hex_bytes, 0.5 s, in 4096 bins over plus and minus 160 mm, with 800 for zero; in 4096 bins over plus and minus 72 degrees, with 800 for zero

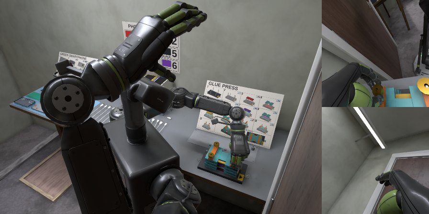R 29 150 421, 72 39 58, 33 -92 22, 96, tips 15 -12 123, 21 106 124, 4 106 125, -13 107 122, -28 104 102. L 295 814 746, 1 100 0, 6 0 100, 17, tips 16 -31 124, 25 -64 125, 6 -62 125, -10 -43 56, -22 -41 51. Base. Camera 920, -2 55 83, 100 4 0

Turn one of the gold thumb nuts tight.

80480480880080080000080080080080080080080080080080080080080080080080D7DD7EA7F980A84BF9F800800800800800800800800800800800800800800800800800800
